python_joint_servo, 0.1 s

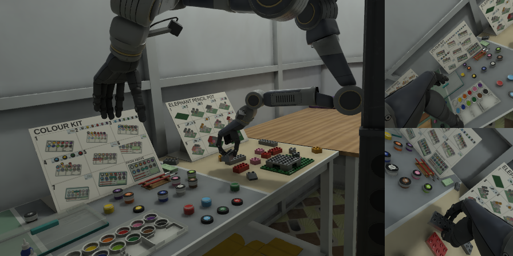R joints 25 -19 -28 105 -8 -51 -1, 388 -140 76, 0 0 -100, 100 6 0, 26, tips 15 25 124, 24 66 125, 7 67 125, -10 41 57, -22 41 51. L joints -2 102 101 113 -68 -98 -129, 362 400 331, 0 0 -100, -95 30 0, 96, tips 15 12 123, 21 -106 124, 4 -106 125, -13 -107 122, -28 -104 102. Torso joints 731. Base. Camera -95 856 422, 53 -82 -21, -85 -52 -9
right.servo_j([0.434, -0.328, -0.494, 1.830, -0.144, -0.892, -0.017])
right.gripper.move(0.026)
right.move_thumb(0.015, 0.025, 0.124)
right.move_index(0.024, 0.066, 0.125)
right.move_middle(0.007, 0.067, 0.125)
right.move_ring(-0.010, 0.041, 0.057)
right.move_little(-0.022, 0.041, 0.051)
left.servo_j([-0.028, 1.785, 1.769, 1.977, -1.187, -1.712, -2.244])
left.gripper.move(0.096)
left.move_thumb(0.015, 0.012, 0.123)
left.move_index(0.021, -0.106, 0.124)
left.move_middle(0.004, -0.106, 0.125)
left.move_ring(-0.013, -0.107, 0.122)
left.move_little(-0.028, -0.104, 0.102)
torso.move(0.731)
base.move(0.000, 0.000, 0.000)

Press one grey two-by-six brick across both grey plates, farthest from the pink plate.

right.servo_j([0.384, -0.371, -0.373, 1.875, 0.018, -0.897, -0.255])
right.gripper.move(0.011)
right.move_thumb(0.017, 0.048, 0.117)
right.move_index(0.022, 0.055, 0.122)
right.move_middle(0.006, 0.056, 0.121)
right.move_ring(-0.010, 0.042, 0.057)
right.move_little(-0.021, 0.041, 0.051)
